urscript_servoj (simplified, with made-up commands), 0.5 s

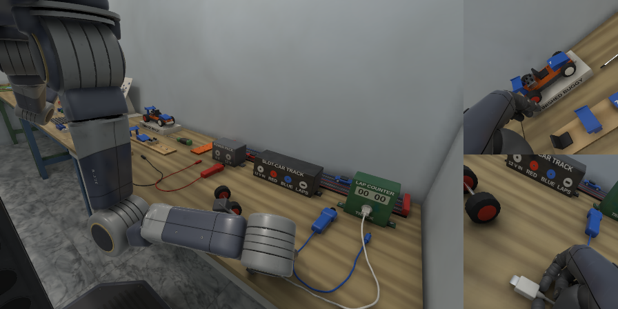R joints 93 12 -16 91 44 -103 -62, 257 -465 -4, 0 26 -97, 100 0 0, 4, tips 18 32 107, 18 59 108, 7 43 66, -10 40 59, -21 40 54. L joints 79 53 -36 85 55 -94 -25, 427 539 196, 0 0 -100, -100 0 0, 96, tips 15 12 123, 21 -106 124, 4 -106 125, -13 -107 122, -28 -104 102. Torso joints 584. Base. Camera -59 -620 414, 72 56 -41, 62 -78 4
right: servoj([1.6197, 0.2122, -0.2827, 1.5873, 0.7701, -1.7973, -1.0738])
right: rq_move(245)
right: set_thumb([0.018, 0.032, 0.107])
right: set_index([0.018, 0.059, 0.108])
right: set_middle([0.007, 0.043, 0.066])
right: set_ring([-0.010, 0.040, 0.059])
right: set_little([-0.021, 0.040, 0.054])
left: servoj([1.3861, 0.9303, -0.6313, 1.4887, 0.9590, -1.6397, -0.4444])
left: rq_move(0)
left: set_thumb([0.015, 0.012, 0.123])
left: set_index([0.021, -0.106, 0.124])
left: set_middle([0.004, -0.106, 0.125])
left: set_ring([-0.013, -0.107, 0.122])
left: set_little([-0.028, -0.104, 0.102])
set_torso([0.584])
set_base([0.000, 0.000, 0.0000])

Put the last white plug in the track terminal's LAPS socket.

right: servoj([1.6167, 0.2157, -0.2833, 1.5704, 0.7670, -1.7870, -1.0786])
right: rq_move(231)
right: set_thumb([0.018, 0.029, 0.107])
right: set_index([0.018, 0.061, 0.108])
right: set_middle([0.007, 0.043, 0.068])
right: set_ring([-0.010, 0.040, 0.061])
right: set_little([-0.021, 0.040, 0.055])
left: servoj([1.3855, 0.9309, -0.6315, 1.4900, 0.9587, -1.6404, -0.4426])
set_base([0.000, 0.000, 0.0001])
